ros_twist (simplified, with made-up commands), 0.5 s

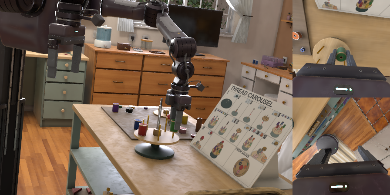R 367 -353 339, -1 0 -100, 0 -100 0, 110. L 571 125 120, 0 0 -100, 66 -75 0, 30. Base. Camera 914 -1335 542, -30 93 -22, 94 33 13

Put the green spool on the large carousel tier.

right_twist: {linear: {x: 0.000, y: 0.000, z: 0.000}, angular: {x: 0.00, y: 0.00, z: 0.00}}
right_gripper: {position: 0.110}
left_twist: {linear: {x: 0.000, y: -0.001, z: -0.047}, angular: {x: 0.00, y: 0.00, z: 0.00}}
left_gripper: {position: 0.041}
cmd_vel: {linear: {x: 0.000, y: 0.000}, angular: {z: 0.000}}
